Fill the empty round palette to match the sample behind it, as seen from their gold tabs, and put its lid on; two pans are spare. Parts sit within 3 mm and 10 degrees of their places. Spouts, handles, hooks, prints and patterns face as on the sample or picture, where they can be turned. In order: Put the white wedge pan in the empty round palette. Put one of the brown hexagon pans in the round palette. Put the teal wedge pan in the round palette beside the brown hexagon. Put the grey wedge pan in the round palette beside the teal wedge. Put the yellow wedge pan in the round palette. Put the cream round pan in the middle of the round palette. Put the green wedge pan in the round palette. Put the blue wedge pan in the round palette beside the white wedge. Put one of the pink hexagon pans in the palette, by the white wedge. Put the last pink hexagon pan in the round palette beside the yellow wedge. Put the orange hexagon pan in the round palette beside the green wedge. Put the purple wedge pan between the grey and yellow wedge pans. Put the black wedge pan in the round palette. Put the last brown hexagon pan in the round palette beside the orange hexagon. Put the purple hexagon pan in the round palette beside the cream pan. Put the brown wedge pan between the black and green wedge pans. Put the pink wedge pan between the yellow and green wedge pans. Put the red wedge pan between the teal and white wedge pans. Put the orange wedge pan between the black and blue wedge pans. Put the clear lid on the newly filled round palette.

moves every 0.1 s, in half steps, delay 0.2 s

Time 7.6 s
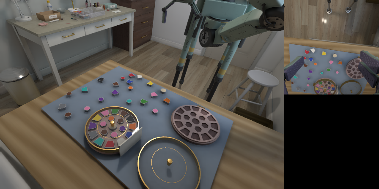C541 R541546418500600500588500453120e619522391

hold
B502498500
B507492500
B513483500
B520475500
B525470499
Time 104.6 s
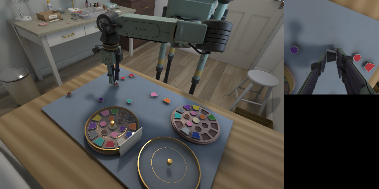C541 R474602392499600500527500596025e563540372

R606494435500468498500
R604496436500468498500
R604496434500468498500
R600496433498468500500
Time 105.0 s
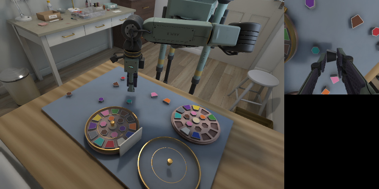C541 R500600376500600500500500600025e593541378

R604496432498468500500
R604498434500468498500
R602498436500468498500
R604500434500468498500
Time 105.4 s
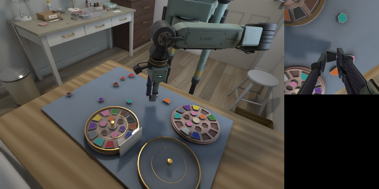C541 R519599363499600500479500598025e607542386

R604502434498468500500
R602504436498468500500
R602502436500468498500
R599504437500470498500
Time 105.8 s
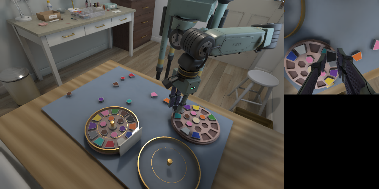C541 R542599349499600500456499590025e620544395

R597506439498470498500
R581510448498476500500
R552514466498484500500
R526512483498492498500
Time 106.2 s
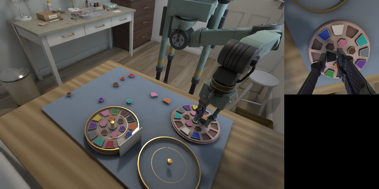C541 R566600333500600501434499575025e626546401

hold
R500500498
hold
hold
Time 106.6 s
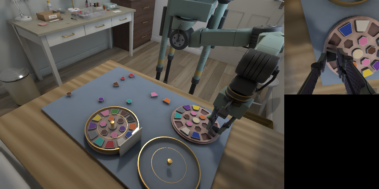C541 R572603330500600500430500572025e627547401

R498508500
R498518500
R500522500
R500518502
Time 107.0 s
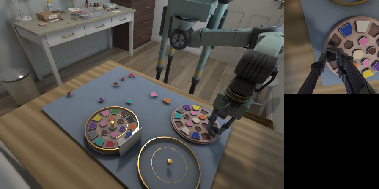C541 R571604330500600500430500572025e627547401

R500510502
hold
hold
R500502500500500500510
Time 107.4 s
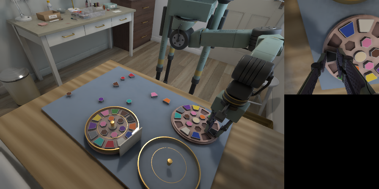C541 R571607330500600500430500572025e627549401

R500502500500500500504
hold
hold
R500496500
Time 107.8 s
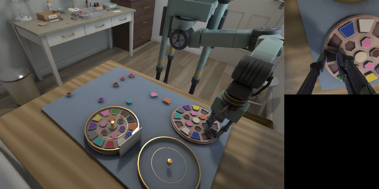C541 R571607330500600500430500572029e627549401

R500484500
R498474500
R483478504
R463486511500504500500
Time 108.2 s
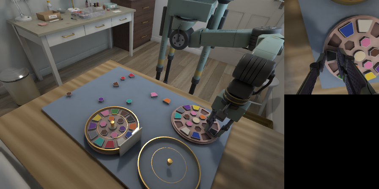C541 R571604330500600500430500572029e627548401

R428492521500510500500
R395492531500512500500
R378492537500514500500
R373492538500516500500
